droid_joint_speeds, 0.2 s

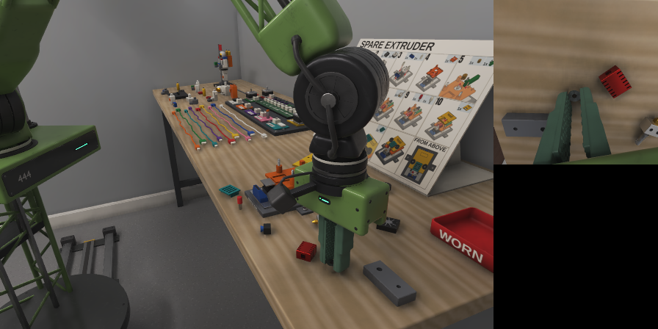R joints 18 49 96 0 35 -65, 872 -263 4, 0 0 -100, -73 68 0, 13. Torso joints 597. Base. Camera 846 -644 317, -21 90 -38, 98 20 -7

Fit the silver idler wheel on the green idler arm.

[-0.10, -0.15, 0.10, 0.00, 0.06, -0.53, 0.90, 0.000, 0.000, 0.000, 0.00]
